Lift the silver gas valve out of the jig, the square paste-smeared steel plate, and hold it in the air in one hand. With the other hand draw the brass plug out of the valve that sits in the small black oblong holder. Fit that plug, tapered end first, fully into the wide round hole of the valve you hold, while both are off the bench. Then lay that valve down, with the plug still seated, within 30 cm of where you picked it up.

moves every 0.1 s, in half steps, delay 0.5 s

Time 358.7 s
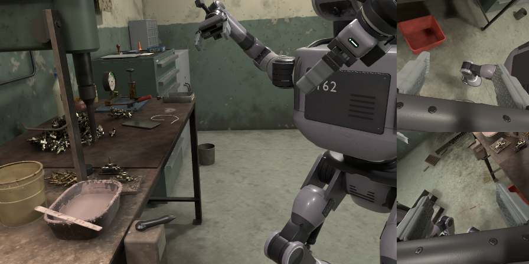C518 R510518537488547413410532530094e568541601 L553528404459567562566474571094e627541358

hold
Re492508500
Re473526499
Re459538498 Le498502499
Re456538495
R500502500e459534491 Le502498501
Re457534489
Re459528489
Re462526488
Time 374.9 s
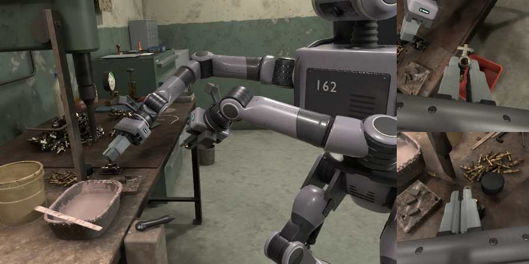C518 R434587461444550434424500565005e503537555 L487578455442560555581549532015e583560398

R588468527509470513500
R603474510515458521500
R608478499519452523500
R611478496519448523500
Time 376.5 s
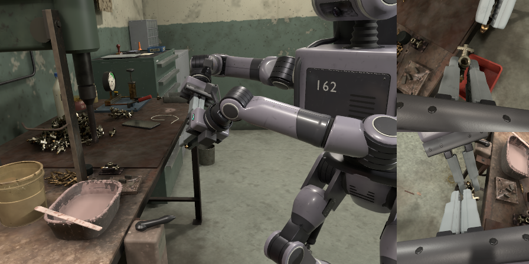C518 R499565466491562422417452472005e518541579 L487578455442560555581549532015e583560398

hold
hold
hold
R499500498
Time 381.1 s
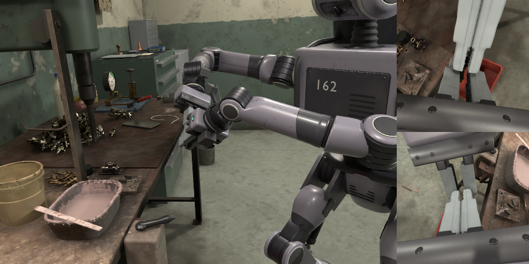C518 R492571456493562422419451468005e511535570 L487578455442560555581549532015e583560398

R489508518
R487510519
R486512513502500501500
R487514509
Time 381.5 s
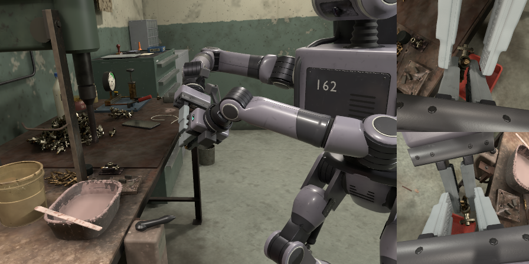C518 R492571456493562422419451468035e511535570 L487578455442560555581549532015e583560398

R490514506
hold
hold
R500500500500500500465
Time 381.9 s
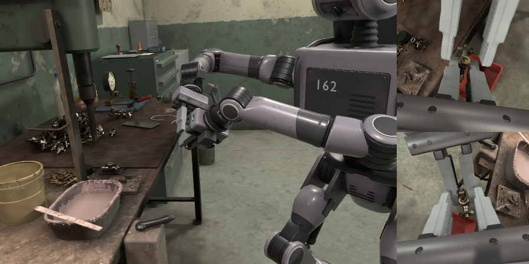C518 R489573459494563422418452468035e512537572 L487578455442560555581549532015e583560398

hold
hold
hold
hold
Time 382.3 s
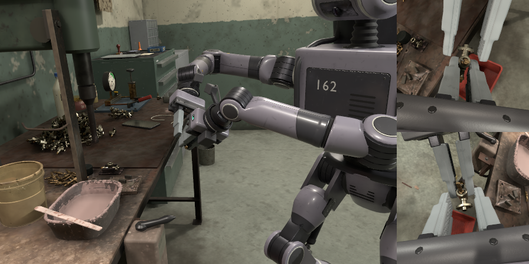C518 R488575460494563423418452468035e512537572 L487578455442560555581549532015e583560398

hold
L500500500500500500515
hold
hold
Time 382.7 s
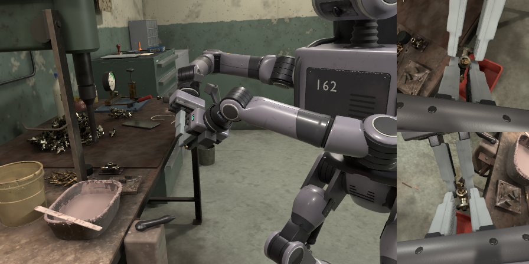C518 R488575460494563423418452468023e512537572 L487578455442560555581549532015e583560398

hold
L505496495
L514486485
R498500501498502499500 L525478469
R495500505497506497500 L534476449
R487504509495514495500 L541478432
R476506514490526489500 L543480422
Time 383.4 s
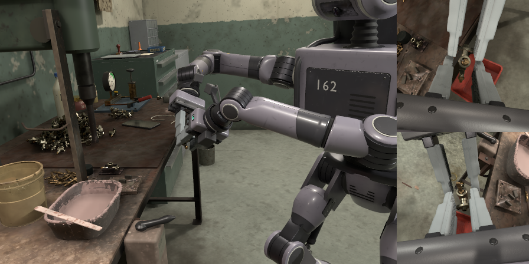C518 R488575460494563423418452468023e512537572 L487578455442560555581549532030e584560398

R465510522488538484500 L540484428
R458514526484546481500 L529488444
R455514530482550481500 L520494464
R452514533481550478500 L508498484
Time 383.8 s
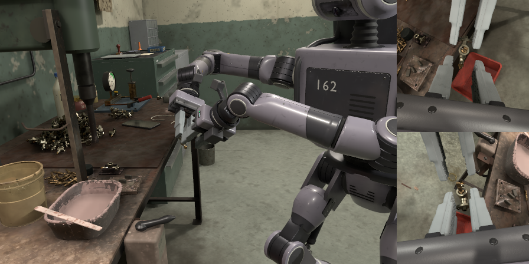C518 R487575461492562422417453471023e513538573 L493573447442560555581549533030e589559388

R452514533481552478500
R452516533483552479500
R454516533483552479500 L500500500
R452516535481552478500
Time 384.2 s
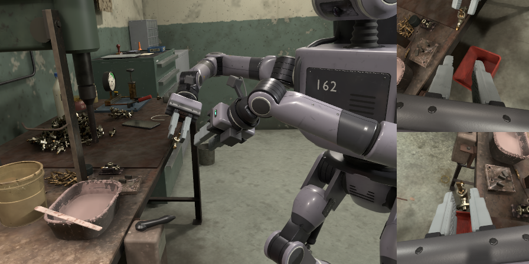C518 R479577466476556421408462501023e517542578 L500570433442560555581549532030e596560379

R454520535482550481500
R461526531484544483500
R469532525487536486500
R482540514492520492500
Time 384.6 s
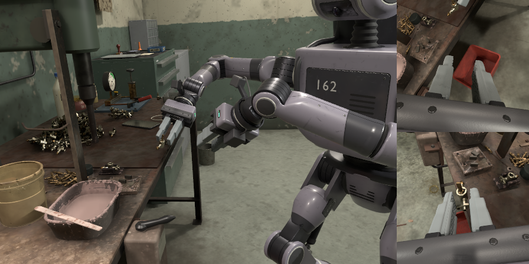C518 R469581473455551427411479540023e519544580 L501570432442560555581549532030e597560379

R495540505497508497500
R500524500
hold
R500500500
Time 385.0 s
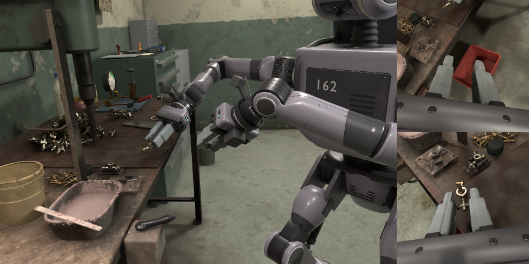C518 R460586479439550438428497569023e519544580 L501570432442560555581549532030e597560379

hold
hold
R500502500
R500506500
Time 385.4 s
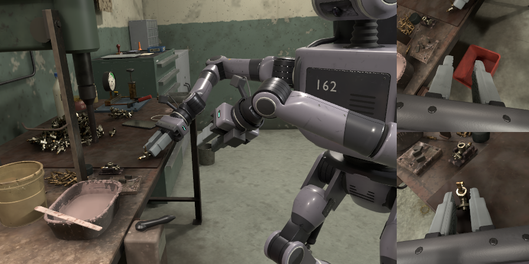C518 R459592480436550441432501574023e517545578 L501570432442560555581549532030e597560379

R500506500
R499506502
R500506500
R500508500
R500500500
hold
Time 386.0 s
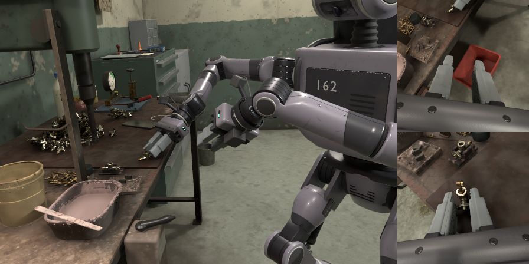C518 R459593480437550441432500573023e517545578 L501570432442560555581549532030e597560379

hold
hold
hold
hold
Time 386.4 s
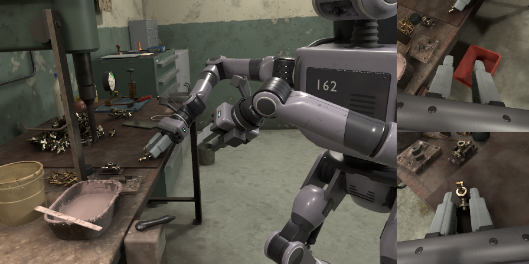C518 R459593480436550441432501573023e517545578 L501570432442560555581549532030e597560379

R500500500500500500519
hold
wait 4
R501498502
R513488514
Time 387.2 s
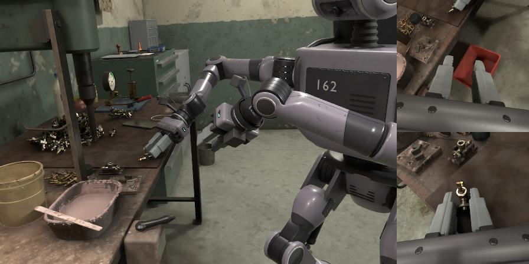C518 R459593480437550441432501574043e517545578 L501570432442560555581549532030e597560379

R528472526
R544452538
R549442544
R544448538
R534460529
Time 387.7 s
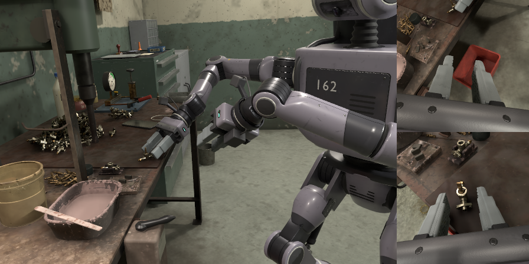C518 R459593481437550441432500573042e519545580 L501570432442560555581549532030e597560379

R521476516
R507492506
hold
hold
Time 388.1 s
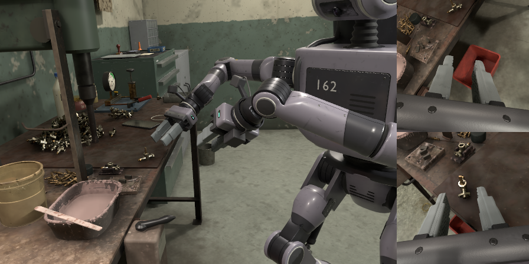C518 R468582489436550441432500574042e531548590 L501570432442560555581549532030e597560379

hold
hold
hold
hold
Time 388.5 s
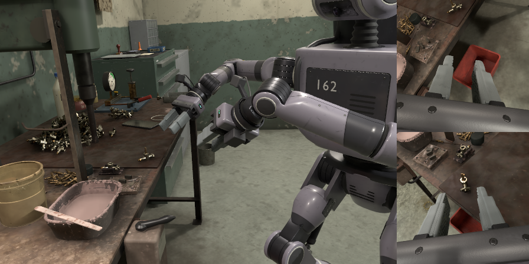C518 R472578492436550441432500574042e535549592 L501570432442560555581549532030e597560379

hold
hold
hold
hold
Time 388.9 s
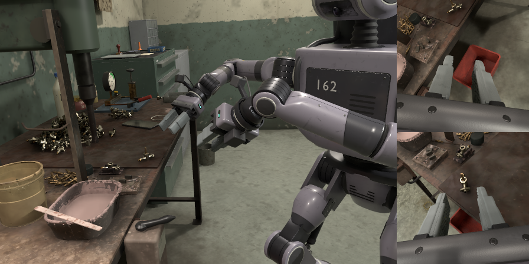C518 R472578492436550441432500574042e534549592 L501570432442560555581549532030e597560379

hold
hold
hold
hold
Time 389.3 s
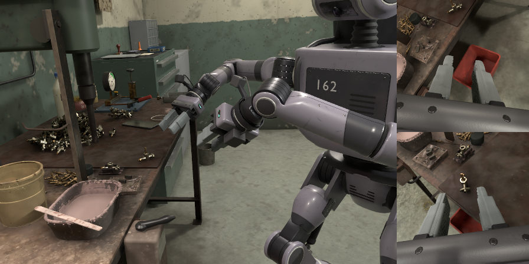C518 R472578492436550441432500574042e534549592 L501570432442560555581549532030e597560379

done
